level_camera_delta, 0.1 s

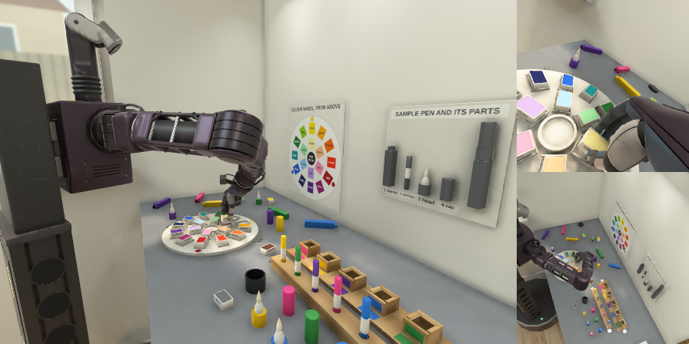R -103 297 797, -17 98 -8, -42 0 91, 19, tips 13 23 104, 20 55 105, 5 54 106, -8 35 48, -18 35 43. Base. Camera 349, 0 19 98, 100 1 0

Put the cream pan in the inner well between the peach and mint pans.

R500502500500499501485t501515496i499494499m500491497r500499501l500500500 B500500500
